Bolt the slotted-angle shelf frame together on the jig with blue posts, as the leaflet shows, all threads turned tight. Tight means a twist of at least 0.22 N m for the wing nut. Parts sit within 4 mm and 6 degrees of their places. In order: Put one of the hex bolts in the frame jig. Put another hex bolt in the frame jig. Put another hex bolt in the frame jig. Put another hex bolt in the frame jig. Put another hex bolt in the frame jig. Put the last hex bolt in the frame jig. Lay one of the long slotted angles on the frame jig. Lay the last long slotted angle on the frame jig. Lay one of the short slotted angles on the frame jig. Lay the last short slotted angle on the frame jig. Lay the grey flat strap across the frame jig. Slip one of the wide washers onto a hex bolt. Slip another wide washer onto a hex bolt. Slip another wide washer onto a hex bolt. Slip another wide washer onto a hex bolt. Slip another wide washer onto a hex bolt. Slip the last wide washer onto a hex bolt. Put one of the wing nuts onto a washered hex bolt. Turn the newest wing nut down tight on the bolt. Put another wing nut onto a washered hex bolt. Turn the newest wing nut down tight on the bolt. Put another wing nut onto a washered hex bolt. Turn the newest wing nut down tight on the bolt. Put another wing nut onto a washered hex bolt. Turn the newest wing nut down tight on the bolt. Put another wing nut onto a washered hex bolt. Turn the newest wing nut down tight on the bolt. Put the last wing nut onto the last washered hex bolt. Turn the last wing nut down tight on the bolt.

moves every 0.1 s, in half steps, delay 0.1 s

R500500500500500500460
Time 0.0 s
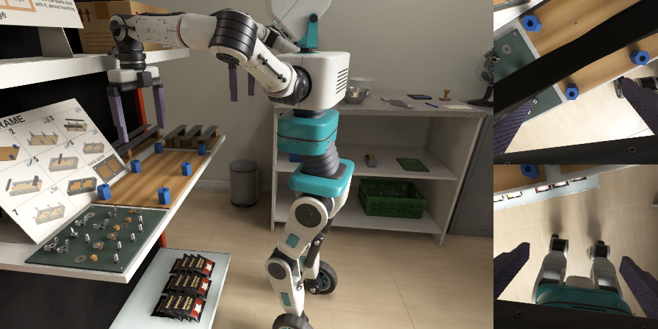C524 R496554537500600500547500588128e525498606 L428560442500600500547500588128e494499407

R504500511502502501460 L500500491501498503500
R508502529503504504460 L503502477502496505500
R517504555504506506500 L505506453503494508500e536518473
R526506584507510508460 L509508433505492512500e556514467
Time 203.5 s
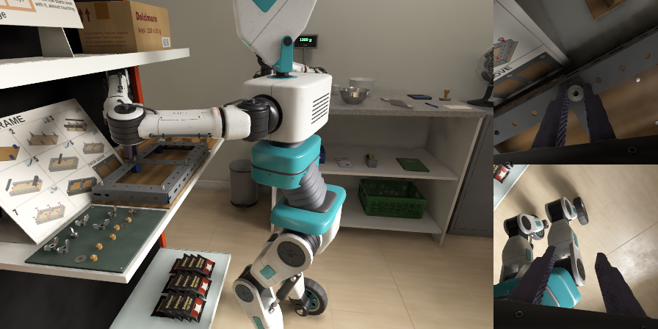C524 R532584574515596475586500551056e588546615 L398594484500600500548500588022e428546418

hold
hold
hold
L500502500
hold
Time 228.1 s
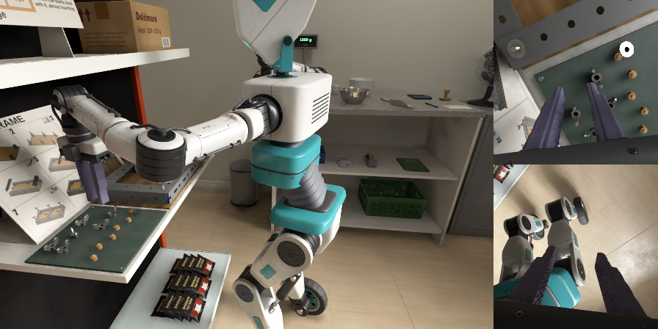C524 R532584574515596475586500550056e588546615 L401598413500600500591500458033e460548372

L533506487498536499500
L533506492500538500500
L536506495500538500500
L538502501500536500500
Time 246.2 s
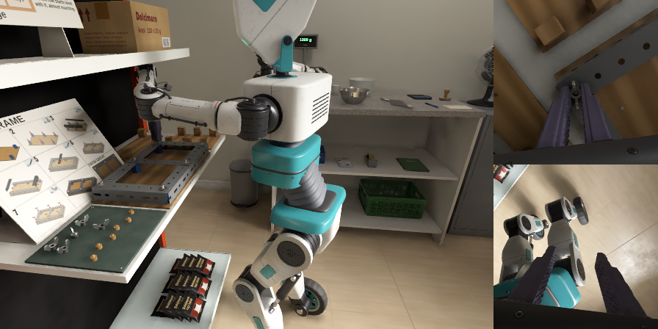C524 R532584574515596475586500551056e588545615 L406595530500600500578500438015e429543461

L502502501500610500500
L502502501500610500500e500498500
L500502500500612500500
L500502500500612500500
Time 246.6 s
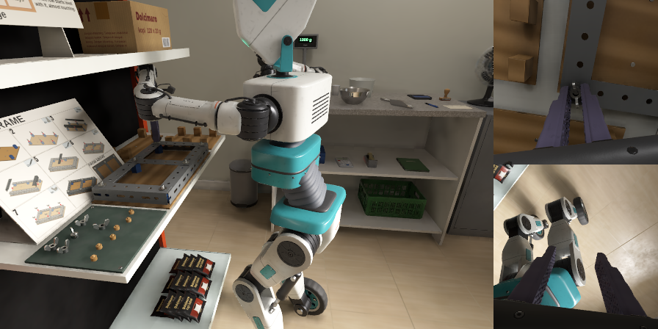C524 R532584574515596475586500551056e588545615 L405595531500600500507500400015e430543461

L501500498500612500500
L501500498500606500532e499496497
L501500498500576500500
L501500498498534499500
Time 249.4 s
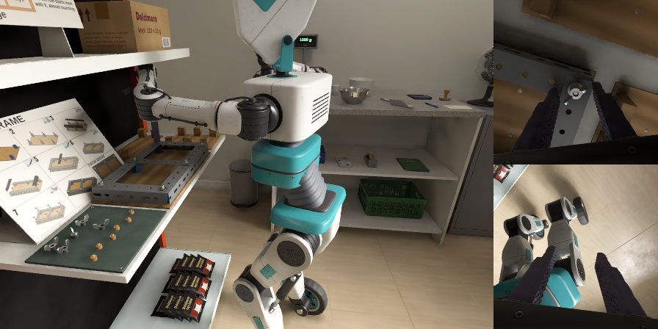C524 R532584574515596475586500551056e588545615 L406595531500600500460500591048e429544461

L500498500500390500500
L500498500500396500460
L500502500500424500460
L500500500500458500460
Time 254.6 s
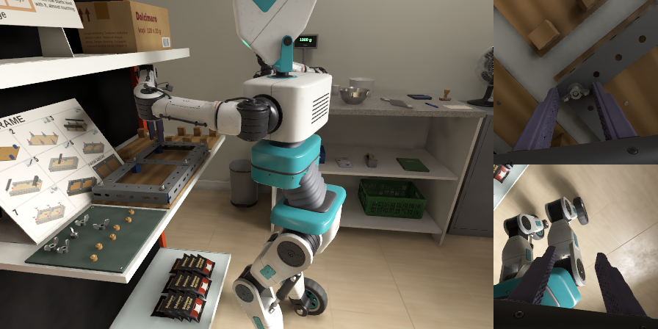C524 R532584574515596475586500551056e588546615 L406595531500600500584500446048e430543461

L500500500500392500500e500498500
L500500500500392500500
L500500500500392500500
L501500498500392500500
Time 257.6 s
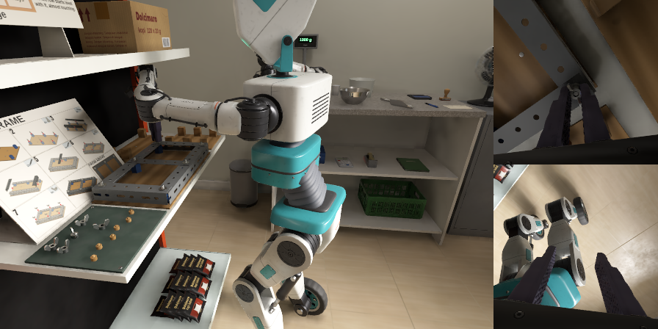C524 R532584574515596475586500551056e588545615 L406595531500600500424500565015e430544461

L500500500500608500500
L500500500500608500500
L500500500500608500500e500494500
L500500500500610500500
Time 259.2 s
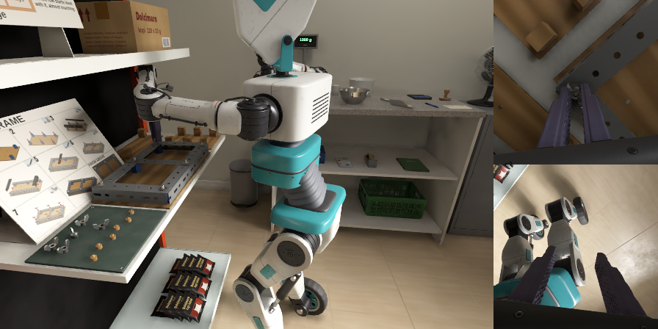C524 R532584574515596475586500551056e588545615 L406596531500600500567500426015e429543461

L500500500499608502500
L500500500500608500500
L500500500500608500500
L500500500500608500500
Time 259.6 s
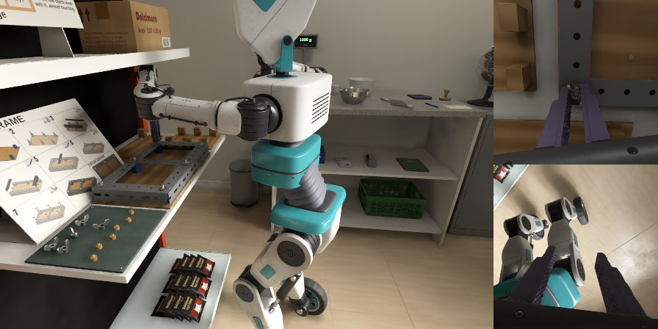C524 R532584574515596475586500550056e588545615 L406596531500600500493500400015e430543461

L500500500500608500500e500496500
L500500500500604500533
L500500500500576500500
L500500500500534500500
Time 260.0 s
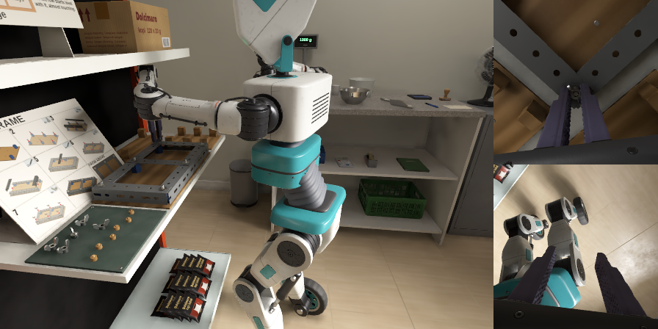C524 R532584574515596475586500551056e588545615 L406596531500600500424500435015e430543461

L500500500500472500500
L500500500500420500500e500498500
L500500500500396500500
L500500500502392501500
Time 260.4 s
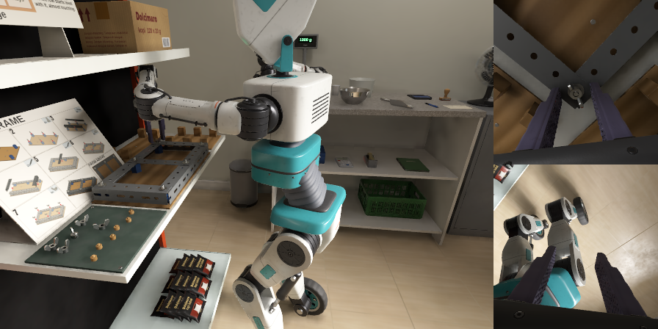C524 R532584574515596475586500551056e588545615 L406596531500600499433500426048e430543461

L500500500500392500500e501498498
L500500500500392500500
L500500500500392500500
L500500500500392500500
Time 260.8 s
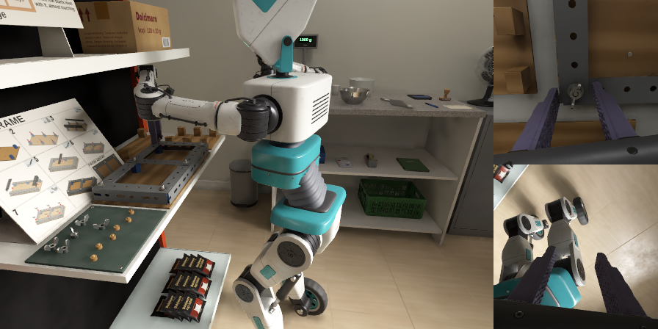C524 R532584574515596475586500551056e588546615 L406596531500600500508500400048e430543461

L500500500500392500500e500498500
L500500500500392500500
L500500500500392500500
L500500500501392498500e500500500
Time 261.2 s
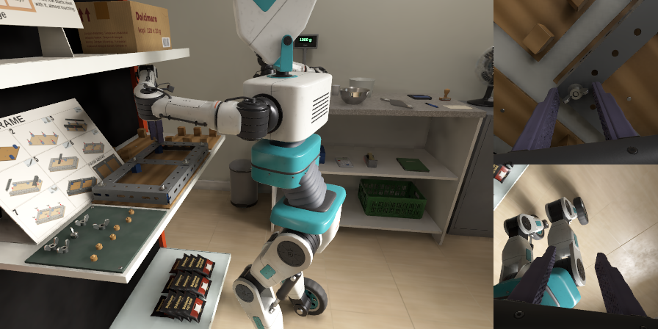C524 R532584574515596475586500551056e588545615 L406596531499600500578500437048e429543461

L500500500501392498500
L500500500500390500500
L500500500500392500500
L500500500498392499500e502496501
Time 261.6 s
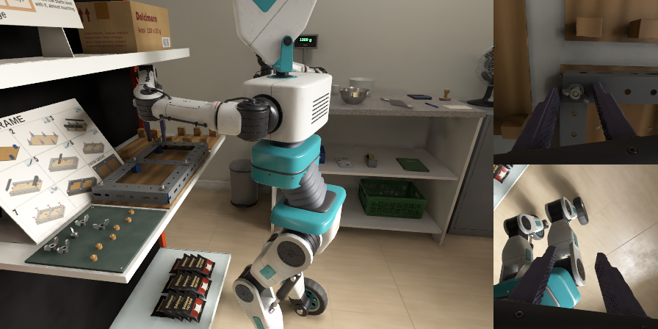C524 R532584574515596475586500551056e588546615 L406596531500600500599500514048e429544461

L500500500498392499500
L500500500500392500500
L500502500500392500500
L500500500500392500500e501498498
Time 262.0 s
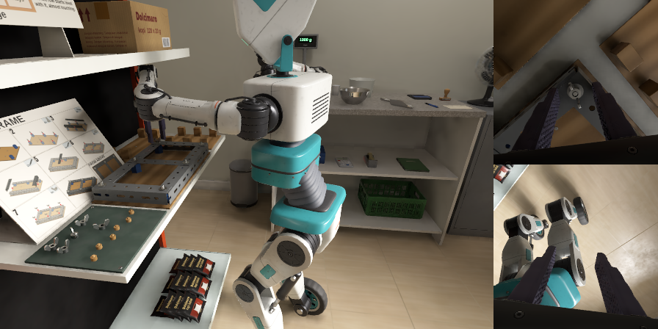C524 R532584574515596475586500551056e588545615 L406596531500600500558500581048e430543461

L500500500500392500500
L500498500500392500500
L500500500501392498500
L500500500500392500500e500498496
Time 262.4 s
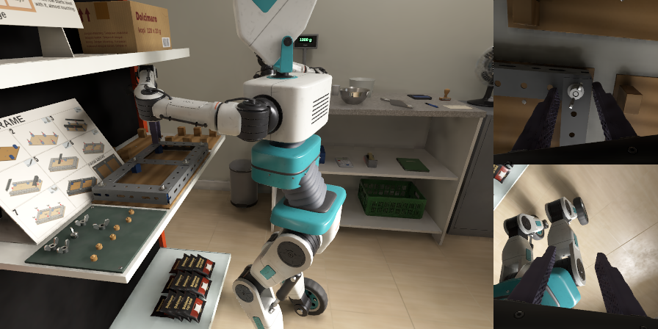C524 R532584575515596475586500550056e588546615 L406596531500600500481500598048e430544462

L500500500500392500500
L500500500500392500500
L501502498500392500500
L500500500500398500460e500496496
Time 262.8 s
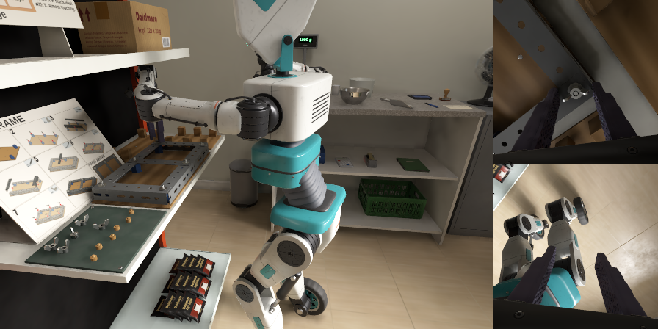C524 R532584574515596475586500551056e588545615 L406596531500600500415500553048e429544461

L500500500500426500460
L500498500500458500460
L500500500500482500500
hold
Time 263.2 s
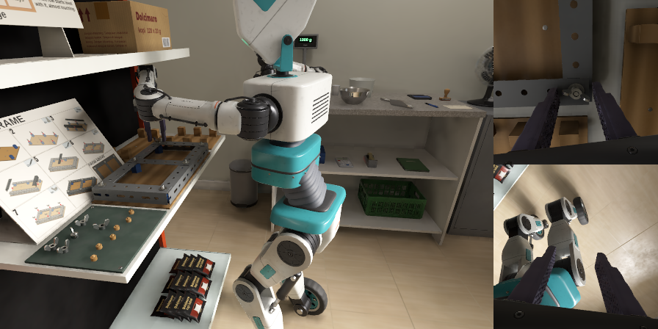C524 R532584574515596475586500551056e588545614 L406596531500600500400500500048e429544461

L500500500500500500490
L500500500500500500493
L500500500500500500493
L500500500500500500493
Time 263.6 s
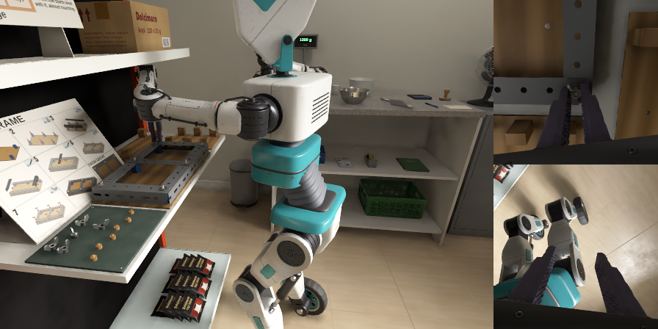C524 R532584574515596475586500551056e588545614 L406596531500600500400500497015e429544461

L500500500500500500491
L500500500500500500493
L500500500500500500493
L500500500500500500493
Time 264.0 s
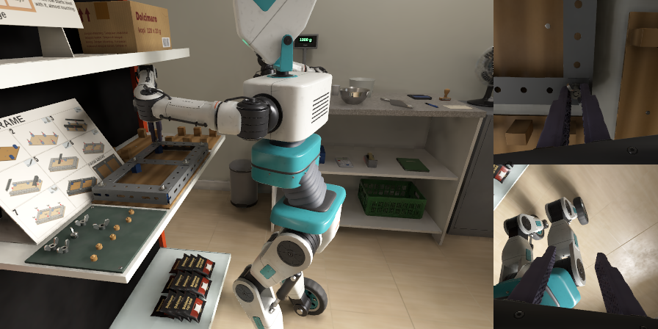C524 R532584574515596475586500551056e588545614 L406596531500600500400500497015e429544461

hold
hold
L500500500500546500500
L500500500500592500500
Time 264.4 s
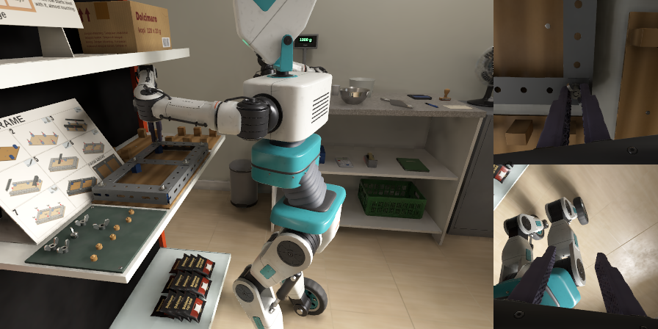C524 R532584574515596475586500551056e588545614 L406596531500600500400500501015e429544461

L500500500500606500500
L500500500500608500500
L500500500500608500500e501494498
L500500500500608500500
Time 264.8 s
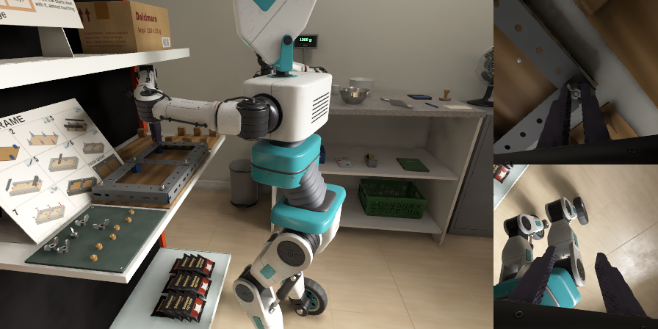C524 R532584574515596475586500551056e588545614 L406596531500600500431500573015e429544461

L500500500500608500500
L500500500500608500500
L500500500500608500500e500496500
L500500500500610500500
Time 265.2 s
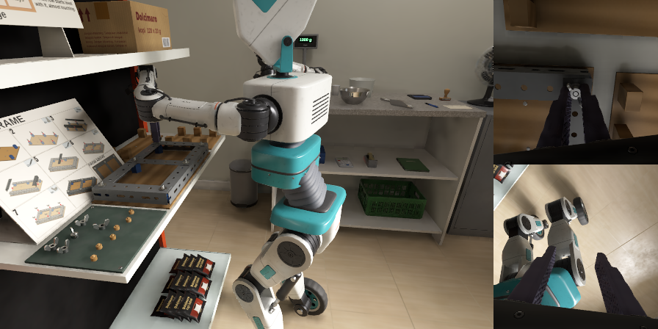C524 R532584574515596475586500551056e588546615 L406596531500600500505500600015e429544461

L500500500500610500500
L500500500500608500500
L500500500500608500500e501496498
L500500500500608500500
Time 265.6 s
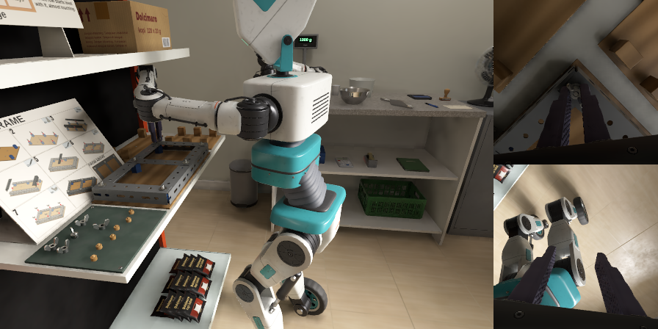C524 R532584574515596475586500551056e588545615 L406596531500600500576500564015e429544461

L500500500500608500500
L500500500500608500500
L500500500502608501500e498496499
L500500500502608501500
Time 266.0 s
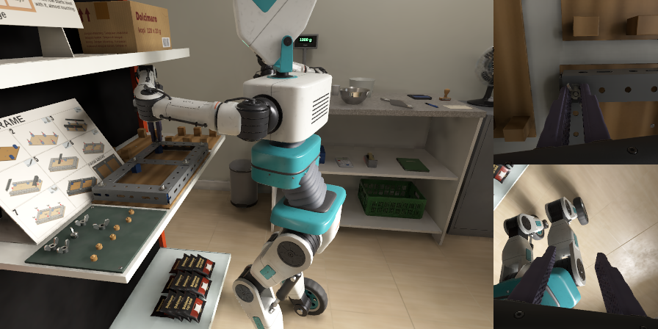C524 R532584574515596475586500551056e588546615 L406596531500600500599500489015e430544461

L500500500500610500500
L500500500500610500500
L500500500500608500500e501496498
L500500500500608500500
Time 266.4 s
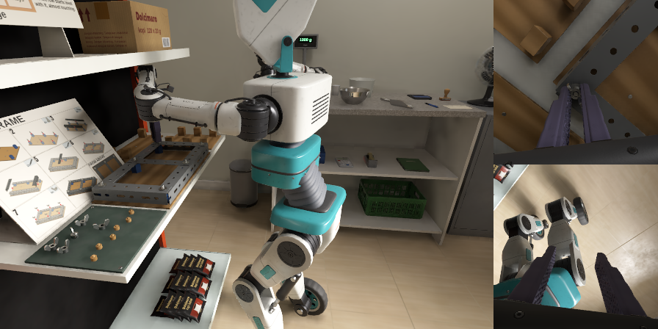C524 R532584574515596475586500551056e588546615 L406596531500600500560500420015e430544461

L500500500500608500500
L500500500502608501500
L500500500502608501500e498498495
L500500500500608500500
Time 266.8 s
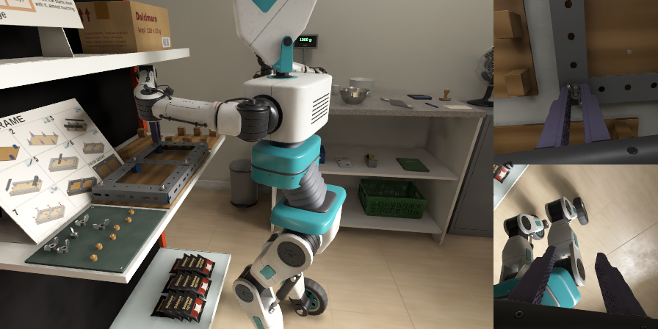C524 R532584574515596475586500551056e588546615 L406596531500600500483500401015e429544461

L500500500500608500500
L500500500500604500533
L500500500500576500500e501494498
L500500500500534500500
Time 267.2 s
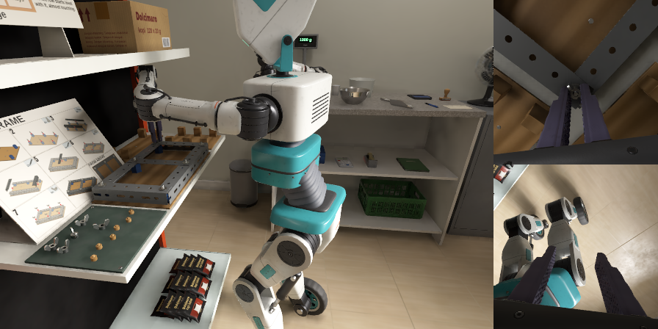C524 R532584574515596475586500551056e588545615 L406596531500600500419500441015e429543461

L500500500500472500500
L500500500500420500500
L500500500500396500500
L500500500500392500500
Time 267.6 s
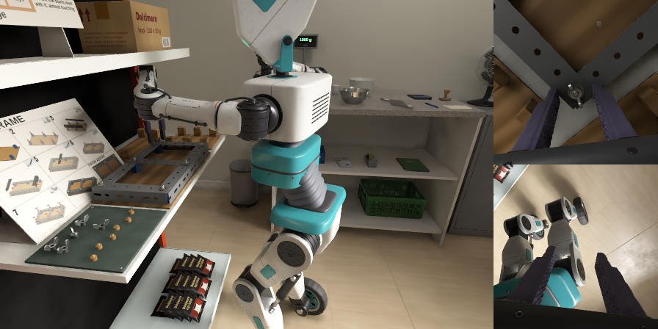C524 R532584574515596475586500550056e588545615 L406596531500600500441500419048e429543461

L500500500500392500500e500496496
L500502500500392500500
L500500500500392500500
L500500500500392500500
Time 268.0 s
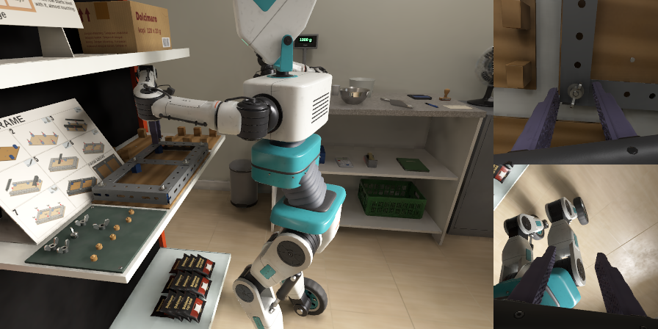C524 R532584574515596475586500551056e588545615 L406596531500600500518500402048e429543461

L500500500500392500500e500498500
L500500500498392499500
L500500500500392500500
L502500501500392500500
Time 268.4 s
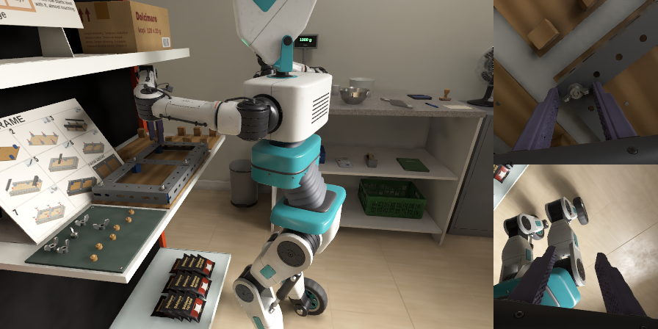C524 R532584574515596475586500551056e588545615 L406596531500600500584500445048e429543461

L500500500500392500500e501496498
L500500500500392500500
L500500500501390498500
L500500500501390498500
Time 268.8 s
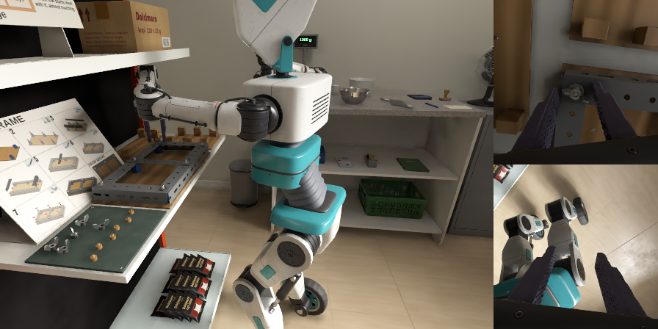C524 R532584575515596475586500551056e588546615 L406596531499600500597501523048e429543461

L498500499500392500500e500498500
L500500500500392500500
L500500500500392500500
L500500500501392498500
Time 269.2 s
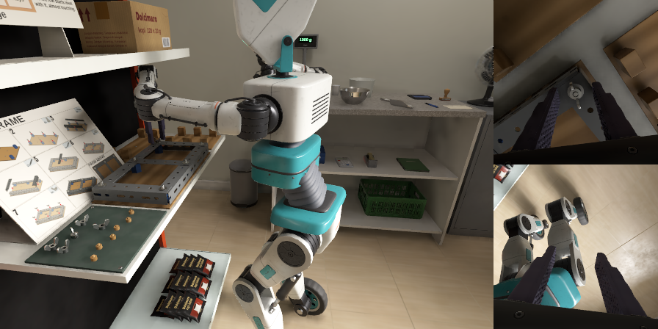C524 R532584574515596475586500551056e588546615 L406596531500600500549500587048e429543461

L500500500501392498500e499498502
L501500498500392500500
L500500500500392500500
L500502500500392500500
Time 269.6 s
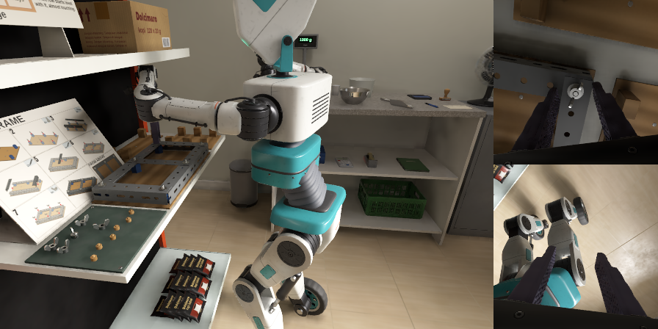C524 R532584574515596475586500551056e588545615 L406596531500600500471500596048e429544461

L500500500500392500500e500496500
L500498500501392498500
L500498500501392498500
L500502500500398500460
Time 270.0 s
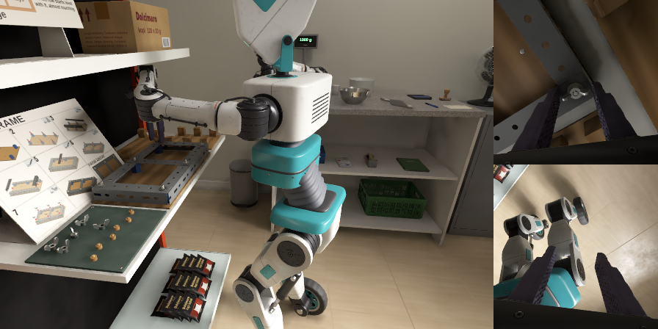C524 R532584574515596475586500551056e588545615 L406596531500600500410500544048e429544461

L500500500500426500460
L500500500500458500460
L500500500500482500500
L500500500500496500461
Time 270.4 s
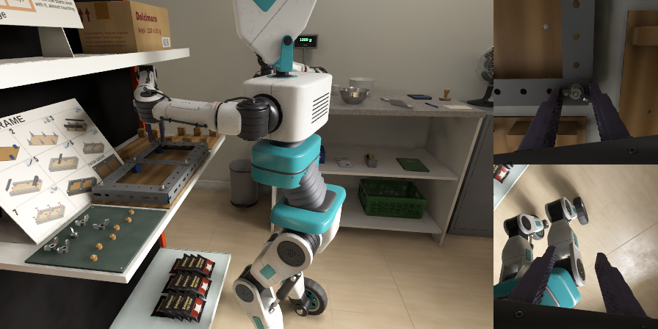C524 R532584574515596475586500551056e588545615 L406596531500600500400500498031e429545461

hold
hold
L500502500500500500500
Le500492500
hold
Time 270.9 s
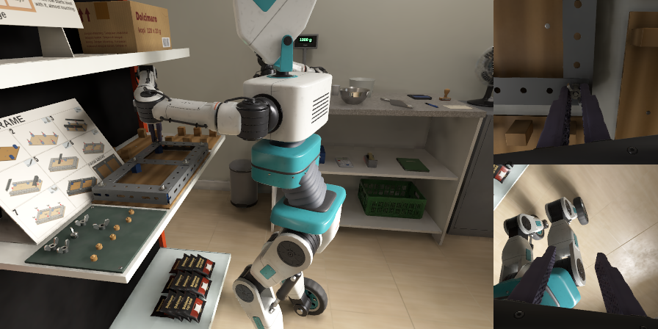C524 R532584574515596475586500551056e588545615 L406596531500600500400500498015e429545461

hold
hold
L500502500500546500500
L500502500500590500500
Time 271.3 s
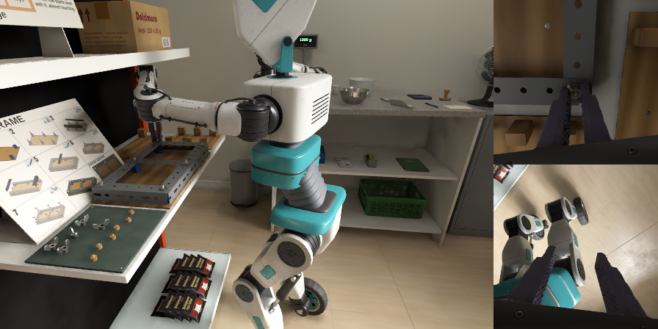C524 R532584574515596475586500551056e588546615 L406596531500600500400500498015e429544461

L500502500500606500500
L500502500500608500500
L500502500500610500500e500494500
L500502500500610500500
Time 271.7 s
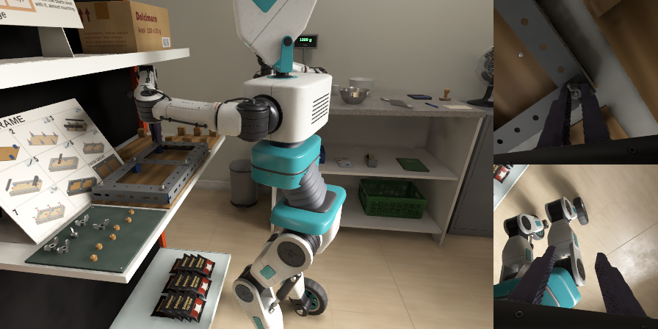C524 R532584574515596475586500551056e588546615 L406596531500600500424500565015e429545461

L500502500500608500500
L500502500500608500500
L500502500500608500500e500496500
L500502500500608500500
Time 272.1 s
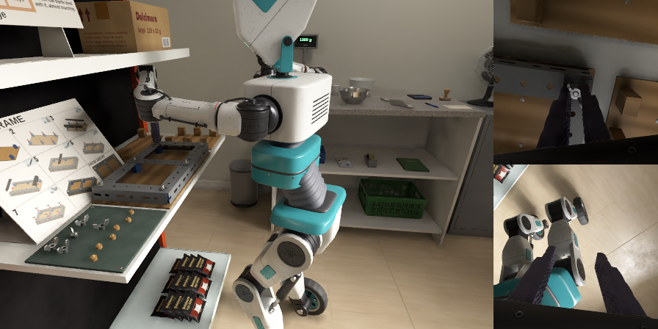C524 R532584574515596475586500551056e588546615 L406596531500600500496500600015e429544461

L500502500500610500500
L500502500500610500500
L500502500500608500500e501498498
L500502500502608501500
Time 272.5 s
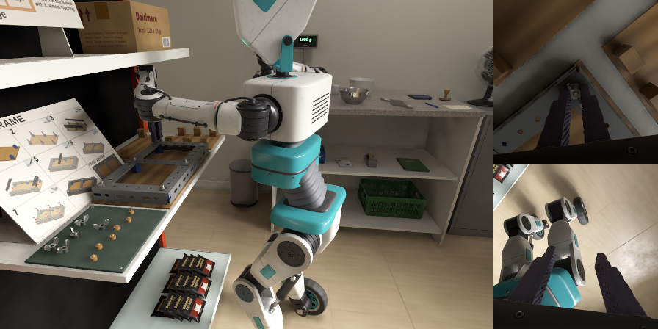C524 R532584574515596475586500551056e588545615 L406596531500600500570500571015e430544461

L500502500502610501500
L500502500500610500500
L500502500500610500500e500496500
L500502500500604500500
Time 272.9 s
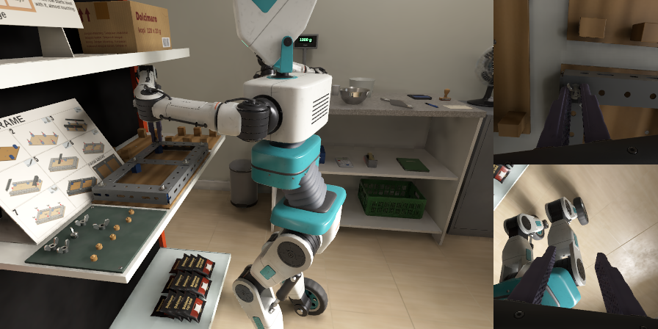C524 R532584574515596475586500551056e588546615 L406596531500600500600500499015e430544461

L500502500500576500500
L500502500500546500500
L500502500500522500500
hold
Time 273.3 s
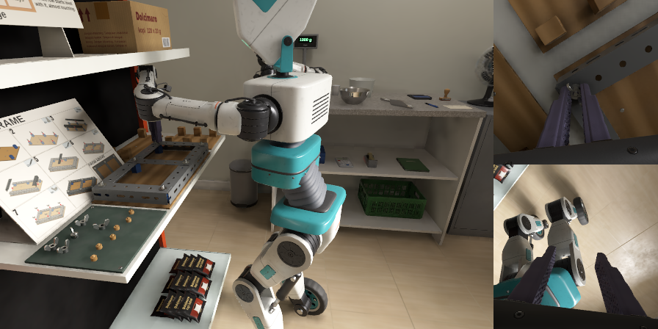C524 R532584574515596475586500551056e588546615 L406596531500600500584500446015e430543461

hold
L500502500500504500532
hold
hold
hold
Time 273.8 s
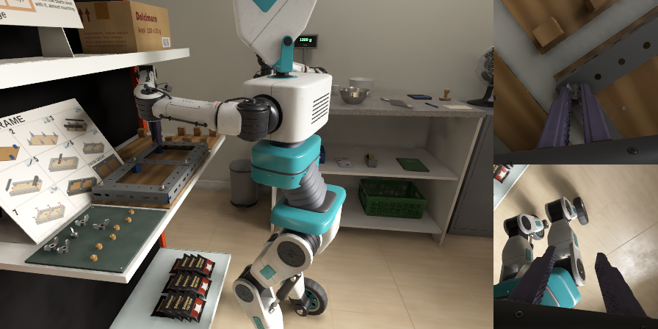C524 R532584574515596475586500551056e588546615 L406596531500600500583500444016e430543461

hold
hold
hold
L495498493
L490496484
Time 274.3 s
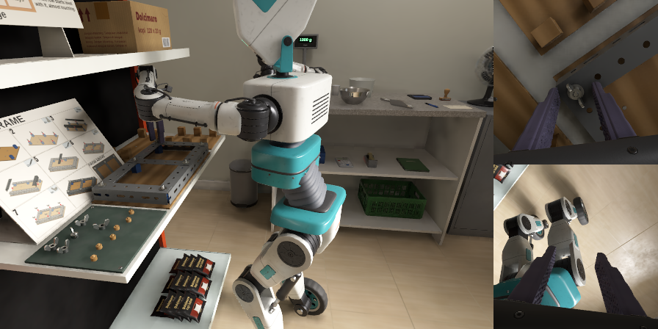C524 R532584574515596475586500551056e588546615 L406596531500600500582500443047e429544461

L482494473
L476492463
L472494448
L475496434500498500480e488496438
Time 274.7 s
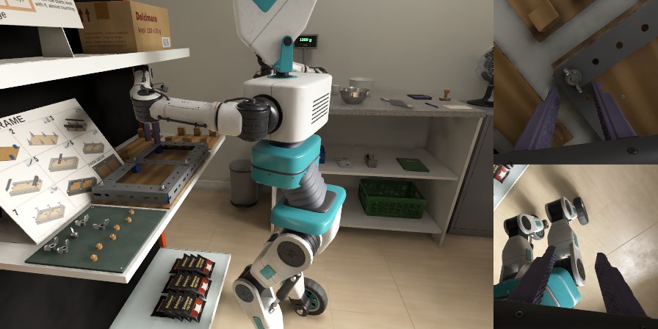C524 R532584574515596475586500551056e588546615 L402595525500600500582500443047e428543457

L481496417500496500500
L489494405500496500500
L494494399500494500500
L497496398500494500500
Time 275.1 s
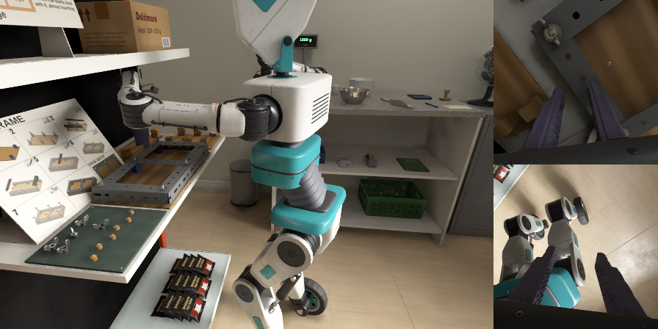C524 R532584574515596475586500550056e588546615 L398594508500600500583500445027e426544440

L497498398498494499500
L497498398498494499500
L497498398499494497500e522502410
Re500500500 L496500395499494497500e526498415
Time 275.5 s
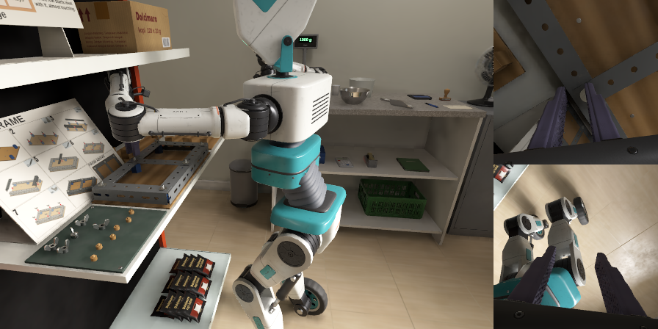C524 R532584574515596475586500550056e588546615 L397593486499600500586501449027e427546419

L495500397498494499500
L497500398498496499500
L497498398500496500500
L496500395500494500500
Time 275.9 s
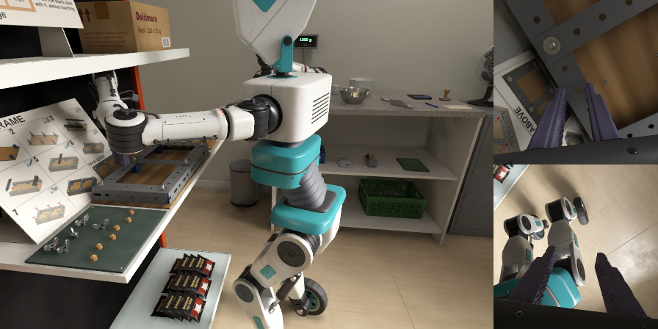C524 R532584575515596475586500550056e588546615 L396593463500600500588500452027e434546401

L495500397498492499500
L497502398498494499500
L495502397500494500500
L495502397500494500500
